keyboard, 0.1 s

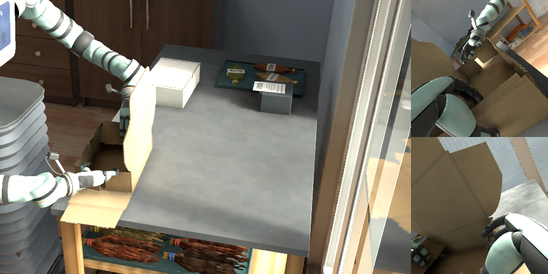R -247 910 1328, 17 23 96, 98 1 -18, 46, tips 18 -4 94, 13 74 97, 5 37 62. L -211 931 1543, 0 98 -19, -3 19 98, 49, tips 13 -11 104, 17 -72 105, 3 -74 105. Base. Camera 982, 2 51 86, 100 -4 0

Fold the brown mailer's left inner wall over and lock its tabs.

L> a1 f3 w1 i1 x20 thumb 0 -1 0 middle 0 1 0
